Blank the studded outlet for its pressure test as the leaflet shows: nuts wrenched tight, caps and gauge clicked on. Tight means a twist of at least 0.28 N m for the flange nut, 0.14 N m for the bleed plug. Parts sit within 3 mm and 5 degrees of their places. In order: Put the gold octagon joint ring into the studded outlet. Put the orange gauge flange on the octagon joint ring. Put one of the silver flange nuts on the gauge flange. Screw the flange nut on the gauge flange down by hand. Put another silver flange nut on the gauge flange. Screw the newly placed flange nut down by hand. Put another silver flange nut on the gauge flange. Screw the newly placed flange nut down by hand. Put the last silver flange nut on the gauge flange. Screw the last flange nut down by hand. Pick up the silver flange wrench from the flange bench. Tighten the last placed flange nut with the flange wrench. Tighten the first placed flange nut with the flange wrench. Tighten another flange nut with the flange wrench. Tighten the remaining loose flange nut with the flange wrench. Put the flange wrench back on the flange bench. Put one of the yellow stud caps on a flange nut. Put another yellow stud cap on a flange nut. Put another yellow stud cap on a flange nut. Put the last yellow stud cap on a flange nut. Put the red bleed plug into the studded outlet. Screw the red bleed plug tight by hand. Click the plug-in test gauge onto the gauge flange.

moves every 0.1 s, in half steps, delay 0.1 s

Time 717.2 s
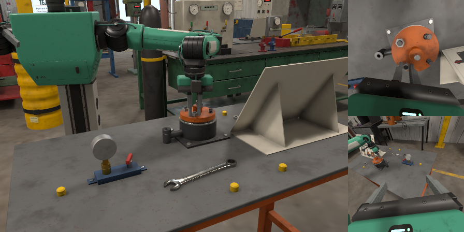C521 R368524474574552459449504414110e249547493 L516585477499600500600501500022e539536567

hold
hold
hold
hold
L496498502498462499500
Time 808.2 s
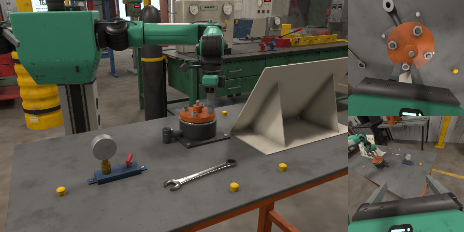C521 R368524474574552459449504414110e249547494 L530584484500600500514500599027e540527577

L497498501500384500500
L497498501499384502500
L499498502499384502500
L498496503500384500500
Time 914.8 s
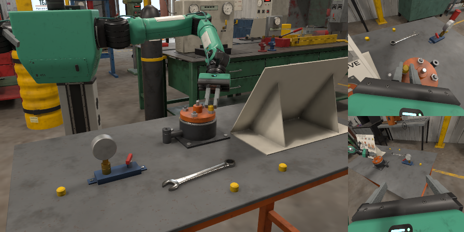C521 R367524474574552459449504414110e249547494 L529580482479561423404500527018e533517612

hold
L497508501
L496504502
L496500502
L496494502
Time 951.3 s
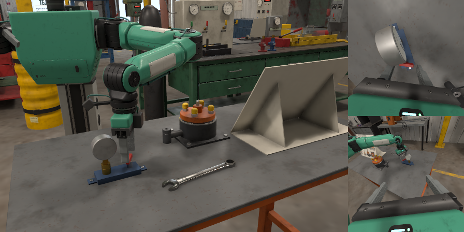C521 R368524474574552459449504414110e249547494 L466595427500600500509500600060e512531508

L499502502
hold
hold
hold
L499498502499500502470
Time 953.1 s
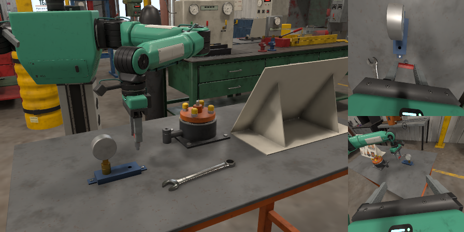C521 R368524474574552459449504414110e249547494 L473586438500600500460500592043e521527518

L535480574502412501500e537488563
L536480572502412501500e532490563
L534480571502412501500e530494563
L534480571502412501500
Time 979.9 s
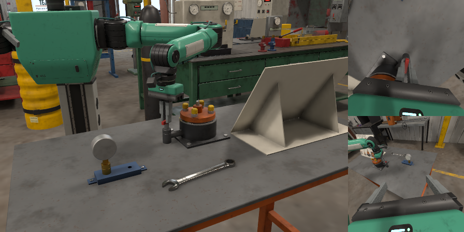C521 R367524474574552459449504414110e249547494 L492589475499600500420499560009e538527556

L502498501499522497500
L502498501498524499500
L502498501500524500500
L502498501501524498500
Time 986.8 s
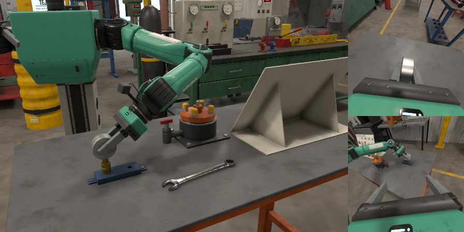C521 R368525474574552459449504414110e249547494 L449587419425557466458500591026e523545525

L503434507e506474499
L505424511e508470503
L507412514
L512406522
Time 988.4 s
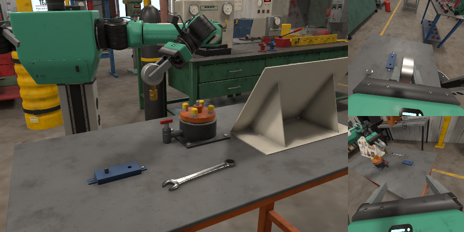C521 R368524474574552459449504414110e249547494 L480548458426557465458500591026e539526568

L561498582
L561500582
L561502582
L560502579e489488570
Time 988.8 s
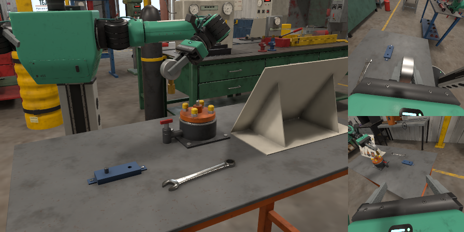C521 R368524474574552459449504414110e249547494 L494548475425557465458500591026e539521587

L560502579
L560504579
L561508582
L559510581
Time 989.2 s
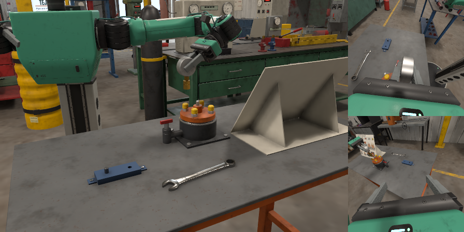C521 R368524474574552459449504414110e249547494 L508549494425557465458500591026e536518603

L557514577
L550518565
L535520548
L519514529
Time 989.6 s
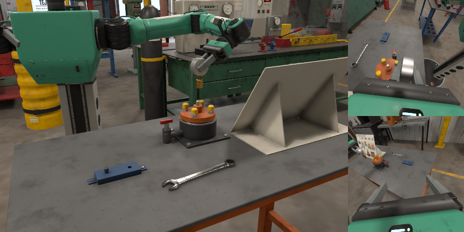C521 R368524474574552459449504414110e249547494 L519552507425557465458500591026e531515615

L507506512
hold
hold
hold
L494496484
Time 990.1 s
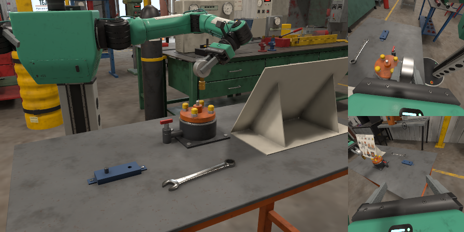C521 R368525473574552459449504414110e249547494 L522554510425557466458500591026e531515617

L487496465
L485498451
L486498449
L485498451
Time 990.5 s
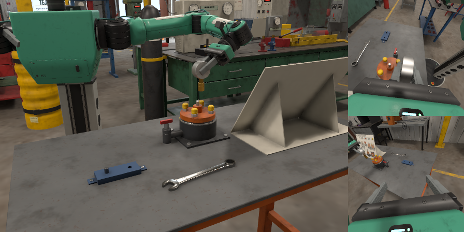C521 R368524474574552459449504414110e249547494 L520555504425557466458500591026e533516611

L485496451498500499500
L485496451
L485498451
L487502458
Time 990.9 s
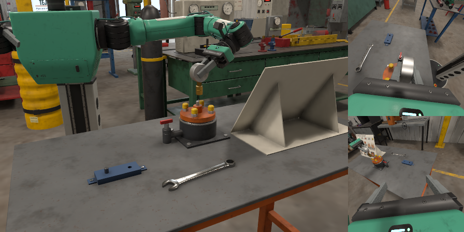C521 R368524474574552459449504414110e249547494 L518555493425557466459500591026e536518602

L491506470
L495508487
L496510499
L498510503
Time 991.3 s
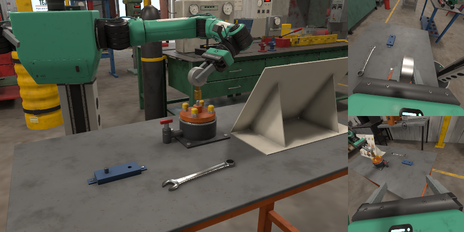C521 R368525473574553459449504414110e249547494 L516556486425557466458500591026e538519596

L498508503
L499504502
hold
hold
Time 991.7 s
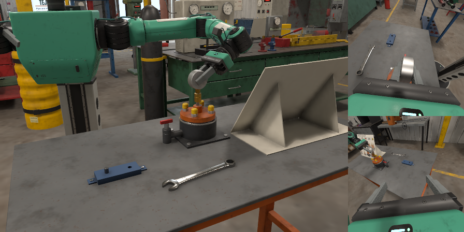C521 R368524474574552459449504414110e249547494 L516559486425557466458500591026e538519596

hold
L497504501
L497510501
L497514501
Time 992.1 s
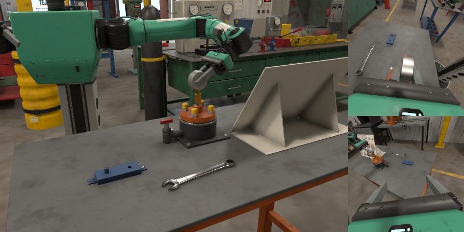C521 R368524474574552459449504414110e249547494 L516560486425557466458500591026e538519596

L497512501
L497510501
L497514501
L497520501
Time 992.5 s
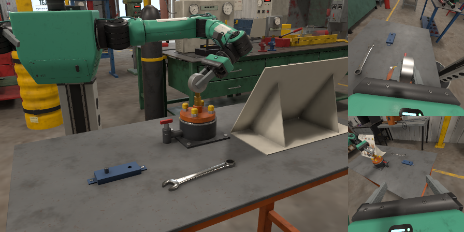C521 R368524474574552459449504414110e249547494 L516562486425557466458500591026e538519595

L497524501
hold
hold
L497516501
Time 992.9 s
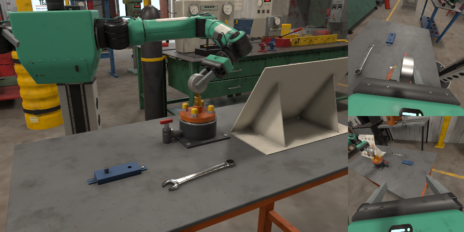C521 R367524474574552458449504414110e249547494 L516562486425557466458500591026e538519595

L497506501
L497498501
L497492501
L497490501
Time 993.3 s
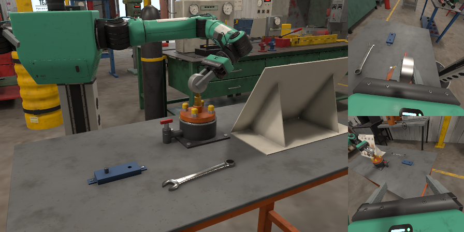C521 R368525473574552459449504414110e249547494 L516562486425557466458500591026e538519595

hold
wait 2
L497492501
L497494501498500499520
L497496501
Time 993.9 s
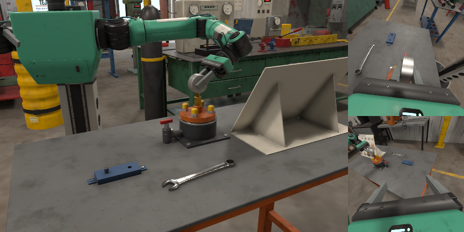C521 R368524474574552459449504414110e249547494 L516562486425557466458500591026e538519596

L498498503501500498500
hold
L501496503
L515484510e501508503
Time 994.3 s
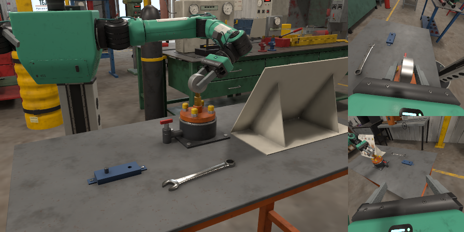C521 R368524474574552459449504414110e249547494 L516562486425557466458500591046e538519595

L533468520
L545460526
L551458527
L559456530
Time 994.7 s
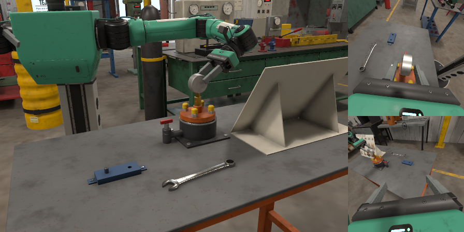C521 R368524474574552459449504414110e249547494 L522557489426557466458500591046e537520597

L564454534
L568452536
L568452536
L555462530
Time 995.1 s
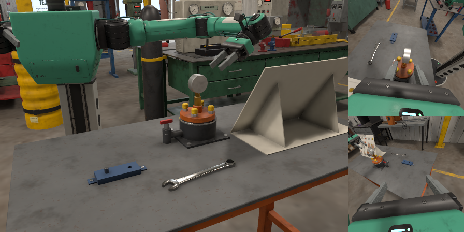C521 R368524474574552459449504414110e249547494 L537547495425557466458500591046e537519598

L539472521
L518484512
hold
hold
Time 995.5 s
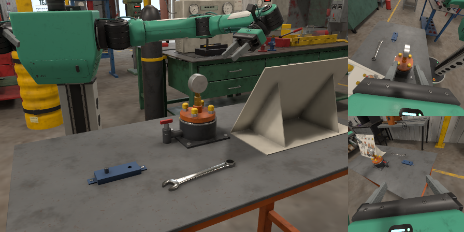C521 R368524474574552459449504414110e249547494 L546541500425557466458500591046e537519597

hold
hold
hold
hold
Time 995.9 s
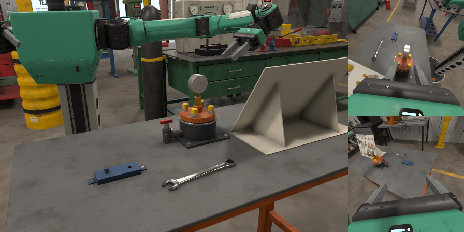C521 R368524474574552459449504414110e249547494 L546541500425557466458500591046e537519597

hold
hold
hold
hold
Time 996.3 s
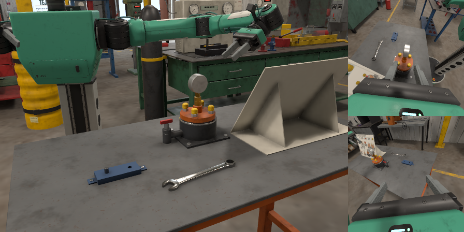C521 R368524474574552459449504414110e249547494 L546541500425557466458500591046e537519597

done
